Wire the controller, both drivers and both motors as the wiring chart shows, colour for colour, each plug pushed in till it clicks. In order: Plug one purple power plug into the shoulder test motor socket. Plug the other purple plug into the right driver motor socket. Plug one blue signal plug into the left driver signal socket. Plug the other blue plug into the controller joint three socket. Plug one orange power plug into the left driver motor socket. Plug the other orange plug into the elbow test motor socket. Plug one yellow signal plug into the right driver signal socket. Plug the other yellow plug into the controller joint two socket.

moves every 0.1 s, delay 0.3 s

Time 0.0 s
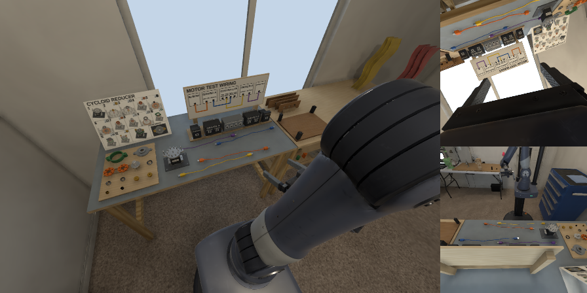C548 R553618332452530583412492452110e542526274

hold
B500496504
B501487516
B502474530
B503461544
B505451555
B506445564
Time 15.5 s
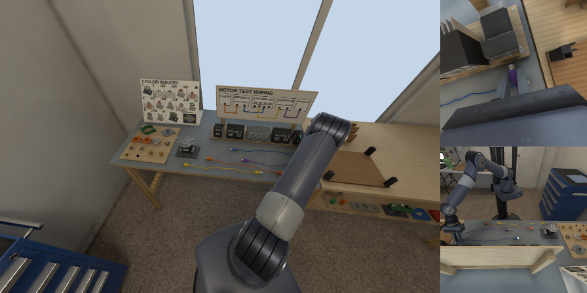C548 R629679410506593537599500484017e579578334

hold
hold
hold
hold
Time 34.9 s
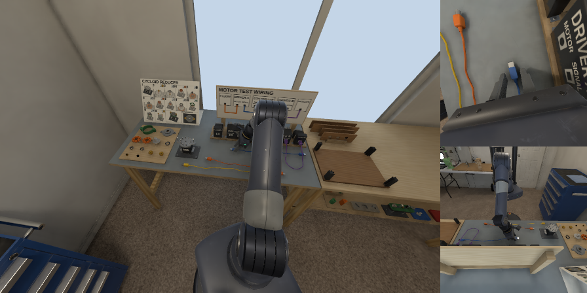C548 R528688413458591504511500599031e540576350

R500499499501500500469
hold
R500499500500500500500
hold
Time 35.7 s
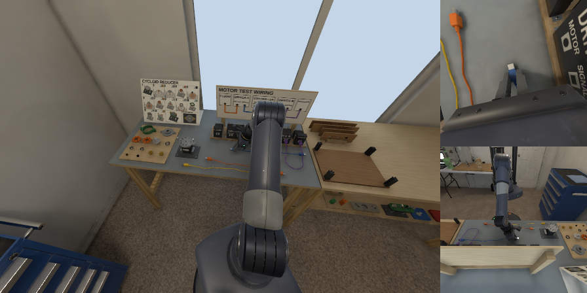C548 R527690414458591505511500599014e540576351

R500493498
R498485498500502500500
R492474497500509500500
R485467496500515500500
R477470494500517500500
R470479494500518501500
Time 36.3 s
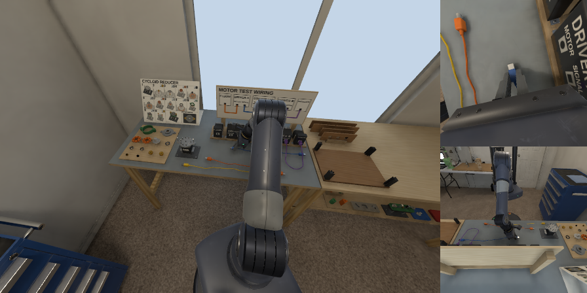C548 R526686413458591506514500599014e539574350

R464489493500518501500
R459495491500518501500
R457498491500518500500
R459499492500518500500
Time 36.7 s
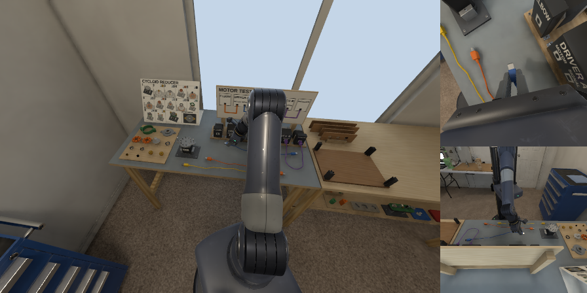C548 R515675412461591517540500592014e533562343

R464499492500519501500
R475499494500519501500
R488499498500519501500
R501500502500518500500
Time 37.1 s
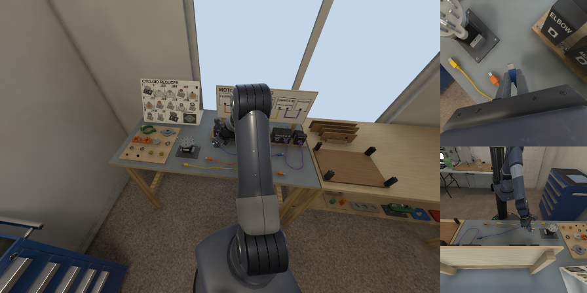C548 R497674409468591527563500577014e521556338

R516500504499518500500
R527500506500519500500
R537500509500519500500
R542500509500518500500
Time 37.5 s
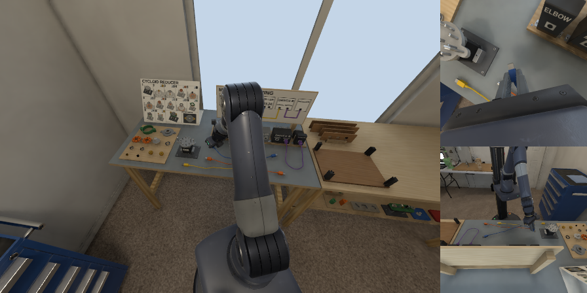C548 R493674409476591535583500556014e515554336

R545501510500519500500
R544501510500519500500
R544500510500519500500
R543501510500518500500
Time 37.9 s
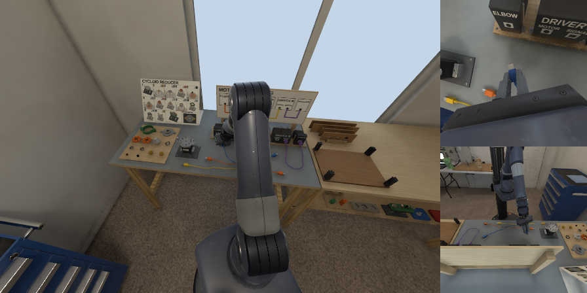C548 R510675413487591540595500531014e520554336

R537505513500518500500
R528509516500517500500
R517510517500514499500
R507509516500509500500
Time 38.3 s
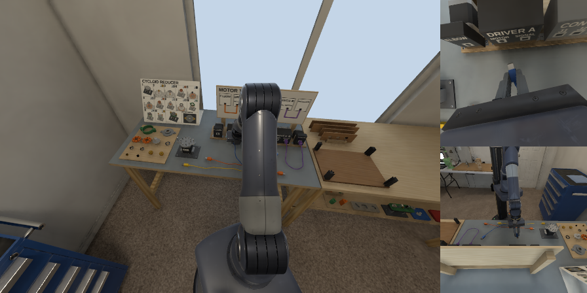C548 R528676417498591542600500503014e526555338

R501505511501504500500
R501501505
R500499501
hold
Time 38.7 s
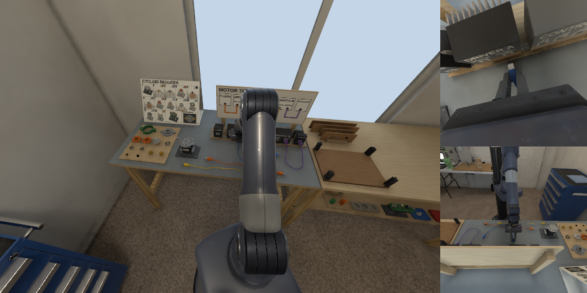C548 R535680424506591542599500485014e528562343

R500499499
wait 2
R500499501
R501499504
R501499505
R501498505
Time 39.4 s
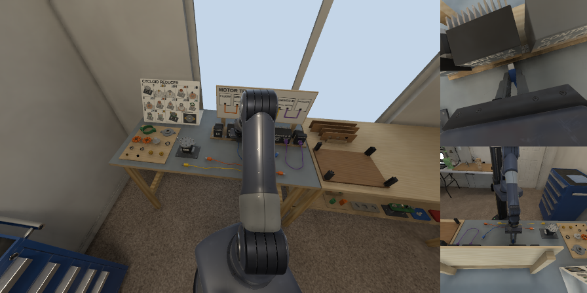C548 R535680425506590542599500485014e528563344

R501498505
R501499505
R501499505
R501499504
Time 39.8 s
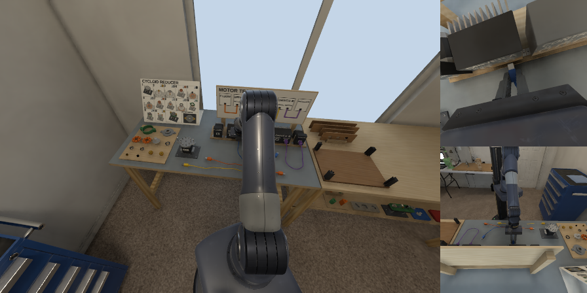C548 R535680427506590542599500485014e528564345

R501499505
R500499507
R500499507
R500499507
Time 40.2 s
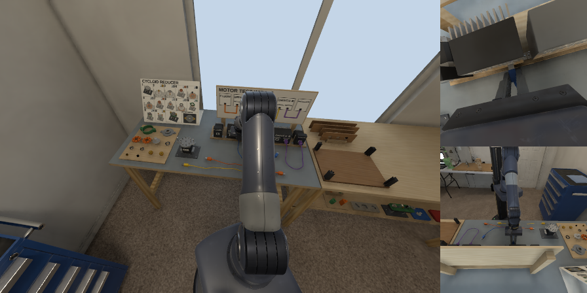C548 R536680429507591542599500485014e528565346

R501499509
R501499511
hold
R500499505
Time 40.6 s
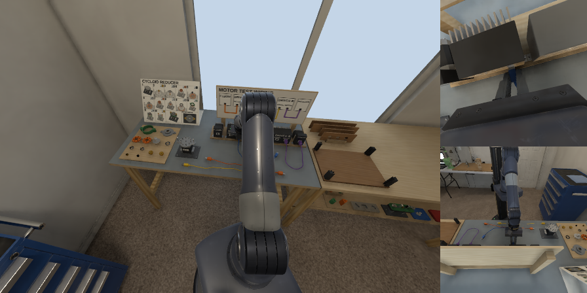C548 R536680431507591541599499485014e528566347

R500499502
R499499500502500500500
R499499497
hold
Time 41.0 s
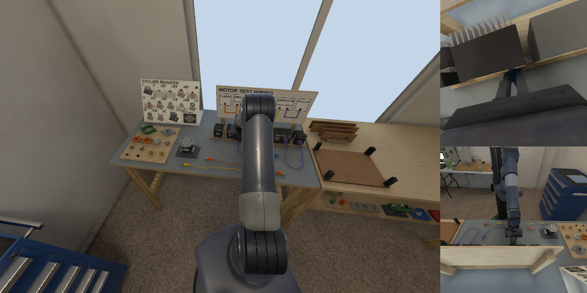C548 R536680432507591541599500485014e529567347

hold
R499498497500500500511
hold
hold
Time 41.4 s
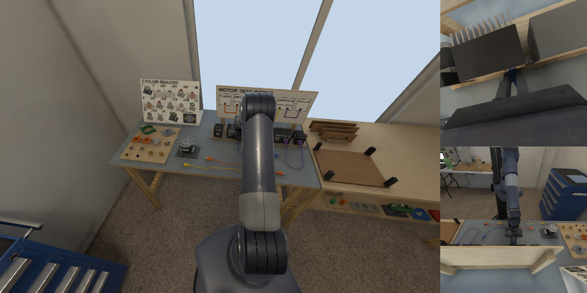C548 R536680432507590542599500484014e528566346

hold
R501499498
R500494496
R501486492500501500500
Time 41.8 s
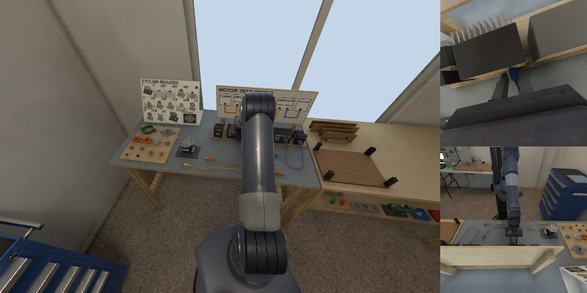C548 R536680431507590542599500484025e528566346

R507477483500505500500
R517474476500508501500
R532483472500510501500
R543496472500511500503
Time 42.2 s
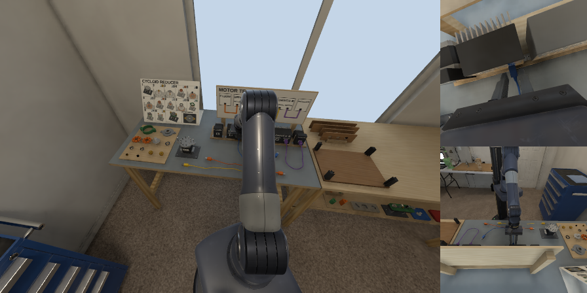C548 R536676429508590542599500483025e528563344

R548502472500511500500
R549503471500511500500
R550503471499511500500
R548502472499511500503
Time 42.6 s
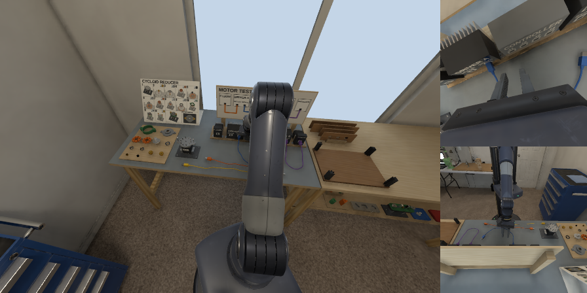C548 R550670417513590541595500468028e533554337

R548503471500511500500
R547505473500511499500
R541511481500510499500
R532516489500509500500
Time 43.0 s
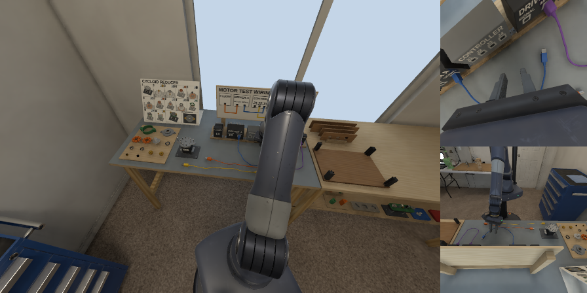C548 R571672404519591538588501453031e543551332

R519515497500506500500
R509510500
R502504501500501500500
R501501500
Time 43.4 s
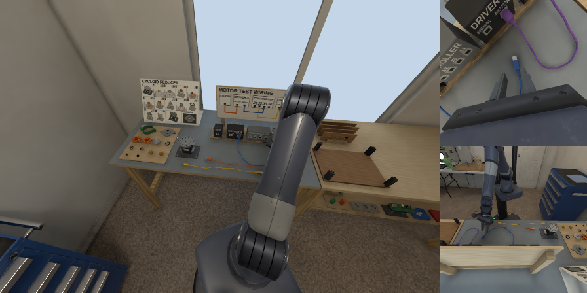C548 R587677396524590535581501441031e551553331

hold
hold
hold
hold
